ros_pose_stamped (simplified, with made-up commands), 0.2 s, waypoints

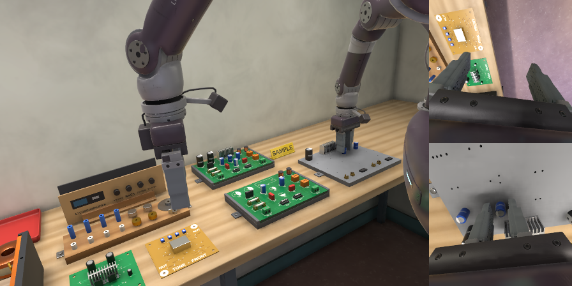R 293 -541 23, 0 0 -100, 57 82 1, 27. L 494 178 235, 0 0 -100, -59 81 0, 94. Base. Camera 205 538 482, 47 -81 -36, -88 -46 -11
right_pose: {position: {x: 0.2928, y: -0.5409, z: 0.0233}, orientation: {x: 0.297, y: 0.955, z: 0.003, w: 0.001}}
right_gripper: {position: 0.0274}
left_pose: {position: {x: 0.4936, y: 0.1777, z: 0.2352}, orientation: {x: 0.308, y: -0.951, z: 0.000, w: 0.002}}
left_gripper: {position: 0.0940}
base: {forward: 0.0000, left: 0.0000, turn_left: 0.000}

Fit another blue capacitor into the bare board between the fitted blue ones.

right_pose: {position: {x: 0.2926, y: -0.5414, z: 0.0231}, orientation: {x: 0.297, y: 0.955, z: 0.003, w: 0.001}}
right_gripper: {position: 0.0004}
left_pose: {position: {x: 0.4936, y: 0.1774, z: 0.2353}, orientation: {x: 0.308, y: -0.951, z: 0.000, w: 0.002}}
base: {forward: 0.0001, left: 0.0000, turn_left: 0.000}
